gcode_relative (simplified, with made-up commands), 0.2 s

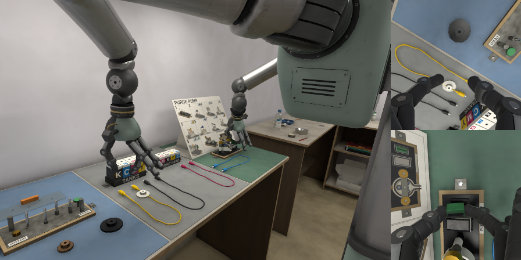R 531 -457 58, 18 -33 -92, -98 -5 -18, 21, tips 0 -21 144, 23 87 142, 0 18 146, -23 79 145. L 462 281 145, 0 0 -100, 88 48 0, 33, tips 0 26 145, 23 -103 129, 0 -25 147, -23 -101 130. Base. Camera -55 627 427, 60 -76 -26, -77 -63 7

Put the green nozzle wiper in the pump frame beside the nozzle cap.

T1 G91 G1 X0.1 Y-0.4 Z-1.0 A0.0 B0.0 C0.0 S6.0
T2 G91 G1 X0.0 Y0.0 Z0.0 A0.0 B0.0 C0.0 S33.6
